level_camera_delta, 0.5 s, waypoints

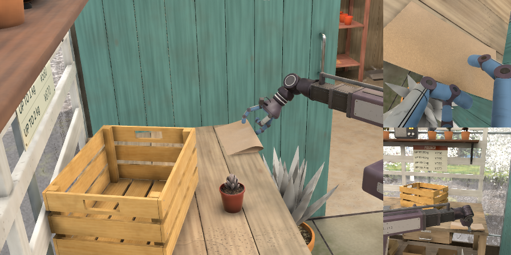R 205 797 1717, -69 72 -7, -10 0 99, 64, tips 0 28 102, 39 23 147, -40 22 146. Camera 844, -2 41 91, 100 6 0

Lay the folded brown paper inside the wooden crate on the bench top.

R500523500500500502499t500500500i500500500m499500500
